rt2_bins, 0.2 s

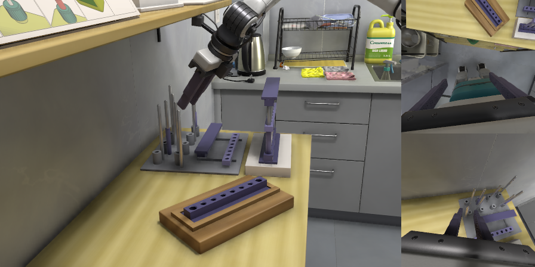R 608 -363 206, 49 -35 -80, -58 -81 1, 34. L 211 35 327, 0 0 -100, 0 -100 0, 128. Camera 600 649 493, -2 -94 -35, -100 4 -4

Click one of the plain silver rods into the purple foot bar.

0 130 127 127 128 128 128 188 128 128 128 128 128 128 0
